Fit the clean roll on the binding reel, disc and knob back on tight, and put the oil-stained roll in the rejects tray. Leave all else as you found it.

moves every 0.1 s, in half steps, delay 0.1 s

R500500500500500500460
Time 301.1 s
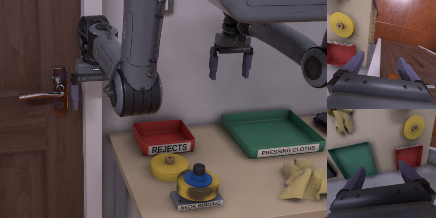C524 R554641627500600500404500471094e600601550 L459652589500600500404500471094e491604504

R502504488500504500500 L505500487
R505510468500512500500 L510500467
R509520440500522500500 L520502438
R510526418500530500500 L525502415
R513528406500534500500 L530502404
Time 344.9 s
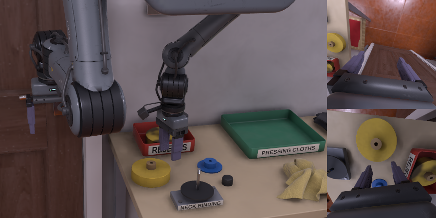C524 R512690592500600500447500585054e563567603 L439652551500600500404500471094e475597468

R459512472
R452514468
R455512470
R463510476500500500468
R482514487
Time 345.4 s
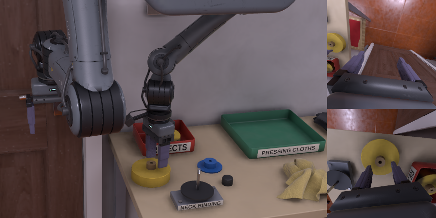C524 R501693585500600500447500585054e553571596 L438652551500600500404500471094e475597468

R495516497
R500512500
hold
hold
hold
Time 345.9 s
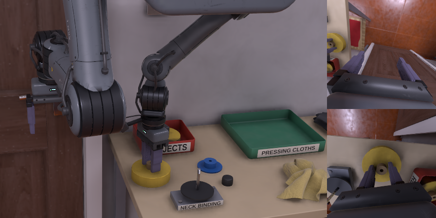C524 R499695583500600500447500585027e551573594 L438652551500600500404500471094e475597468

hold
hold
R502478501500500500494
R502456501
R504440498
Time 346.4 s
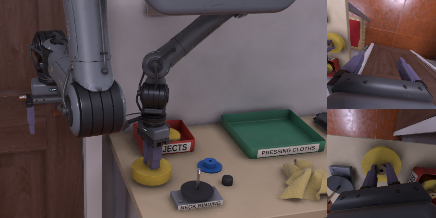C524 R500691584500600500447500585027e553570597 L438652551500600500404500471094e475597468

R511432488
R526430478
R539434467
R554442455
R564450445
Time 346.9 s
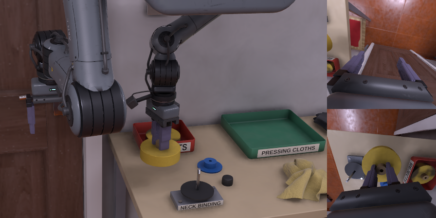C524 R508673576500600500447500585027e563562606 L438652551500600500404500471094e475597468

R569454440
R569456440
R564458445
R559464449
R546488460
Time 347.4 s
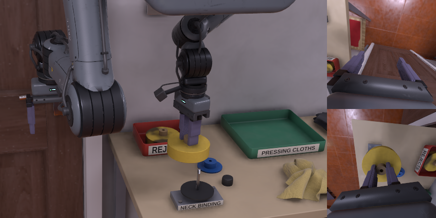C524 R527661561500600500447500585027e575560609 L438652551500600500404500471094e475597468

R534512473
R518532485
R506542494
R501534498
R500520500
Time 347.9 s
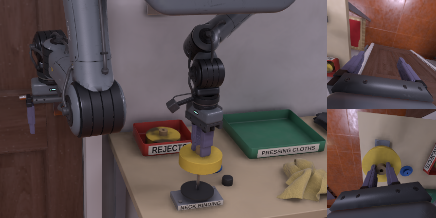C524 R531668556500600500447500585027e577564607 L438652551500600500404500471094e475597468

hold
R500502500
hold
hold
R498502499
R498504499
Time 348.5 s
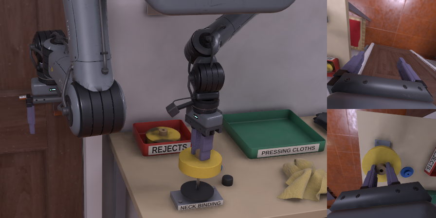C524 R531670556500600500447500585027e577565606 L438652551500600500404500471094e475597468

R498512499
R500520500
R500522500
R500520500
R499512502
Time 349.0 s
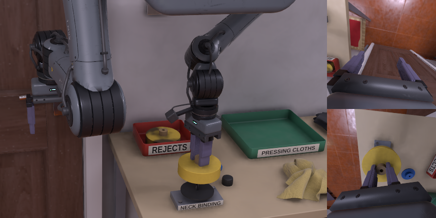C524 R531675556500600500447500585027e577567605 L438652551500600500404500471094e475597468

hold
hold
R500520500
R500540500e507526483
R500548500e517536475
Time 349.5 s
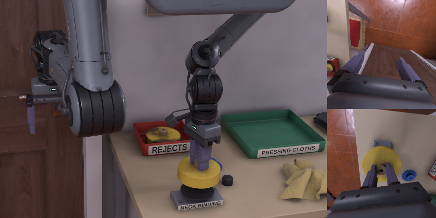C524 R531680556500600500447500585027e577570603 L438652551500600500404500471094e475597468

R502546501500500500527e512528479
R500530500
R498514499
hold
R500500500
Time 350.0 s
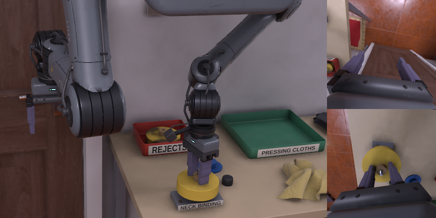C524 R531687556500600500447500585054e578574600 L438652551500600500404500471094e475598468

hold
hold
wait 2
R500482500
R502460501
R504446509
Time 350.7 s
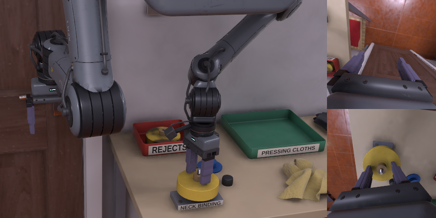C524 R531682556500600500447500585054e579572601 L438652551500600500404500471094e475598468

R505446519
R509462537
R514486556
R521510572
R523528580
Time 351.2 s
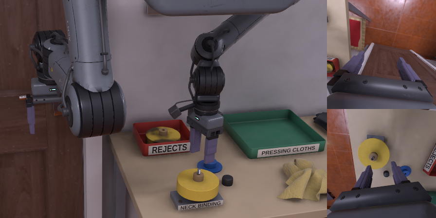C524 R535676571500600500447500585054e586564607 L438652551500600500404500471094e475598468

R523536585
R522536586
R524536587
R523536585
R522534575
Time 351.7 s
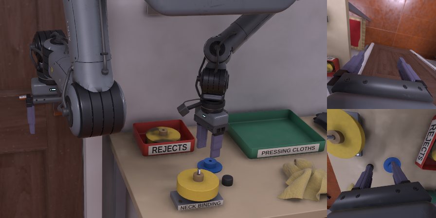C524 R541685592500600500447501585054e591561608 L438652551500600500404500471094e475598468

R517534563
R510536538
R504538516
R500530504
R500518500
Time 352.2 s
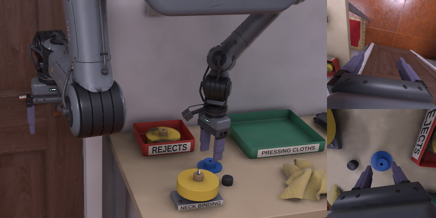C524 R543695602500600499446501584054e588565606 L438652551500600500404500471094e475598468

R500508500
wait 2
R500500500
R500502500
R500514500
R500526500500500500479
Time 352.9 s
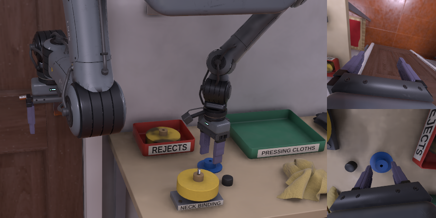C524 R543697602500600500447500585054e587566605 L438652551500600500404500471094e475598468

R500528500
R500522500
R500512500
hold
hold
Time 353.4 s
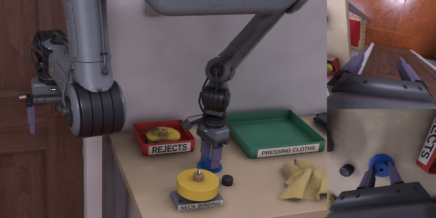C524 R543702602500600500447500585038e585569603 L438652551500600500404500471094e475597468

R500502500500500500495
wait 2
R500480500500500500504
R499458497
R499438495
R497430482
R490430462
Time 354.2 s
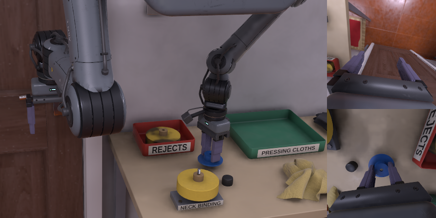C524 R543691601500600500447500585038e591562608 L438652551500600500404500471094e475598468

R484438440
R479450421
R475458407
R473462402
R474464404
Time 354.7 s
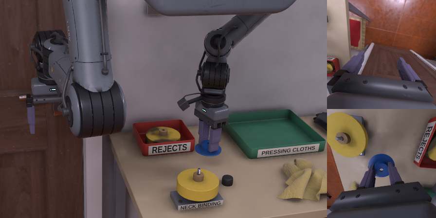C524 R537675578500600500447500585038e590560609 L438652551500600500404500471094e475598468

R476466410
R478472414
R481494432
R487518454
R493536475
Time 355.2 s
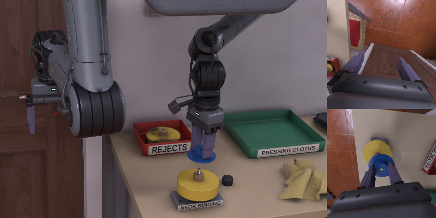C524 R532672558500600500447500585038e581568605 L438652551500600500404500471094e475598468

R498544492
R501536498
R502522501
R500510500
R500502500
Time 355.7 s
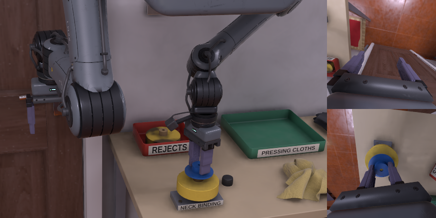C524 R531680557500600500447500585038e580571602 L438652551500600500404500471094e475598468

hold
hold
R500502500
R498506499
R498514499
R500520500
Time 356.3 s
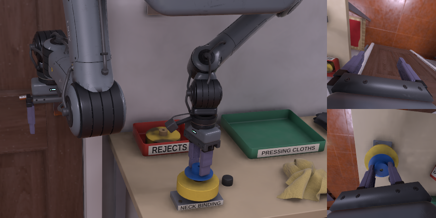C524 R531681557500600500447500584038e579572602 L438652551500600500404500471094e475598468

R502522501
R500520500
R500512500
hold
hold
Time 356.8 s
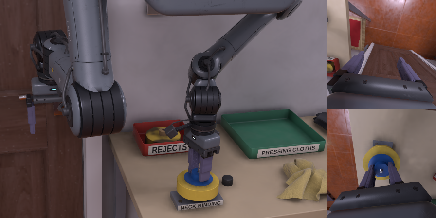C524 R531684557500600500446501584038e579573601 L439652551500600500404500471094e475597468

R500508500502500501516
hold
hold
hold
R498504499
hold
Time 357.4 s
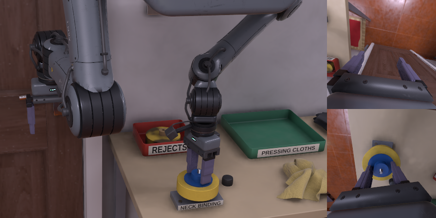C524 R531685557500600500446500584054e579574600 L438652551500600500404500471094e475598468

hold
hold
R502480501
R504460505
R516456516
R528466528
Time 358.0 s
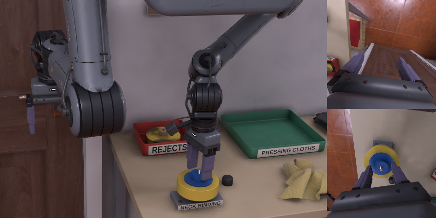C524 R533678558500600500446500584054e582570603 L438652551500600500404500471094e475598468

R542488543
R554514554e574482503
R561530563e579488495
R564538562e573492489
R554544559e561500482
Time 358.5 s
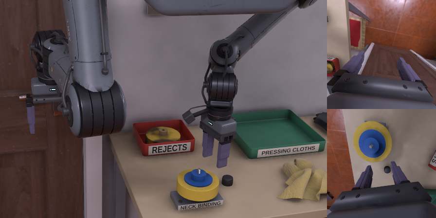C524 R546681571500600500446500584054e599565604 L439652551500600500404500471094e475597468

R547550547e539506483
R530550529
R513546514
R502534504
R500520500
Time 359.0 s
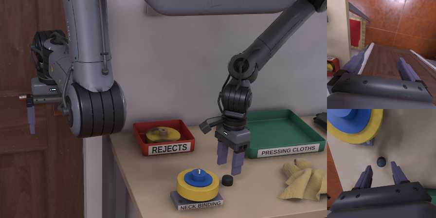C524 R554695580500600500446500584054e603568600 L438652551500600500404500471094e475597468

hold
hold
R500500500
hold
R500504500
R501520498
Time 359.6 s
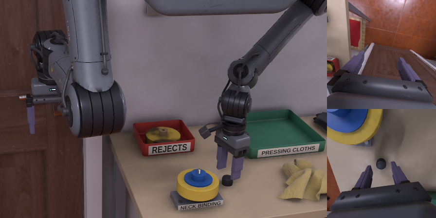C524 R554696580500600500446500584054e602569600 L438652551500600500404500471094e475597468

R501538498500500500460
R499536497500500500460
R500524500500500500460
R499510502
hold
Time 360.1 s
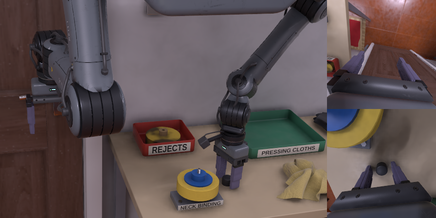C524 R554703580500600500446500584037e599573598 L438652551500600500404500471094e475597468

R500500500500500500460
R500500500500500500469
hold
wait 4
R501478498
R498456496
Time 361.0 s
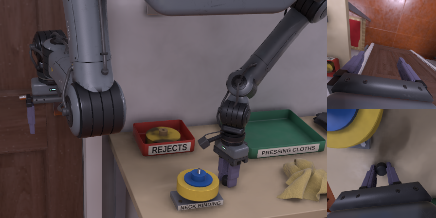C524 R554700580500600500446500584031e600572598 L438652551500600500404500471094e475597468

R491440492500496500500
R480432482498492499500
R464428466498484499500
R452432452500478500500
R443436442500476500500
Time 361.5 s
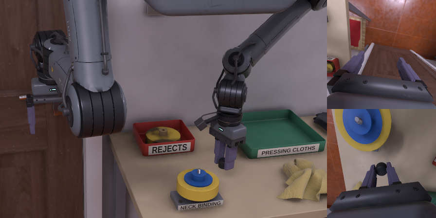C524 R547683573500600500437500578031e600566603 L438652551500600500404500471094e475597468

R440440440500476500500
R443446442500476500500
R449454448500478500500
R462474462499482497500
R475496474499488497500
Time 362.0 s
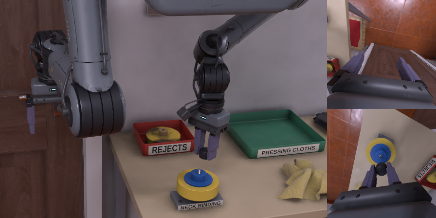C524 R532670558500600500421500562031e584568605 L438652551500600500404500471094e475597468

R489522487
R499538495
R500532500
R499520502
R500510500
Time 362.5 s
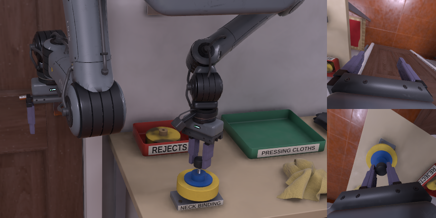C524 R531676557501600500421500561031e581571602 L438652551500600500404500471094e475597468

hold
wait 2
R500502500
R500504500
R498508499
R498512499
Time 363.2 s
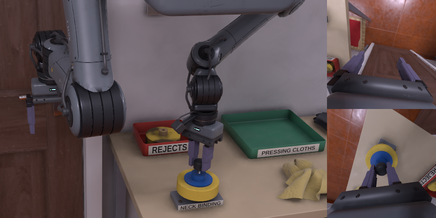C524 R531678556501600500421501561031e581572602 L438652551500600500404500471094e475597468

R500512500
R500512500
hold
hold
R500502500500544500500
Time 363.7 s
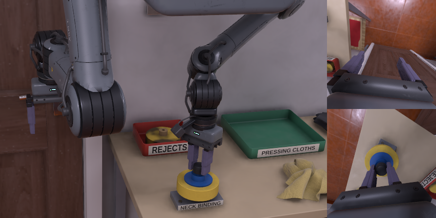C524 R531680556500600500421500561031e581573601 L438652551500600500404500471094e475597468

R500502500500586500500
R500502500500600500500
R500502500500604500500
R500502500502604501500
R500502500502604501500
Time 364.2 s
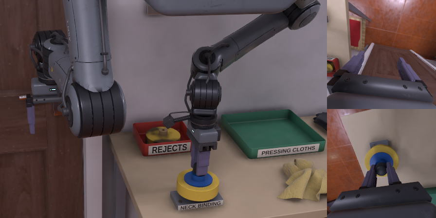C524 R531680556500600500490500599031e592580593 L438652551500600500404500471094e475597468

R500502500500604500500
R500502500500602500500
R500502500500602500500
R500502500500604500500
R501502498500604500500
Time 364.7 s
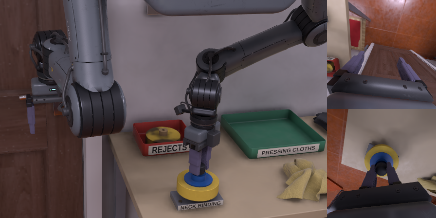C524 R531680557500600500583500556031e601587581 L438652551500600500404500471094e475597468

R499502497500604500500
R499502497500604500500
R498502499500604500500
R498502499500602500500
R498502499500604500500
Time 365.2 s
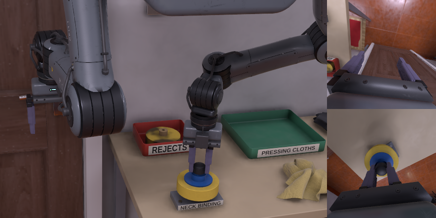C524 R531680557500600500596500471031e608593566 L439652551500600500404500471094e475597468

R498502499500604500500
R498502499500604500500
R498502499500602500500
R498502499500602500500
R498502499498604499500
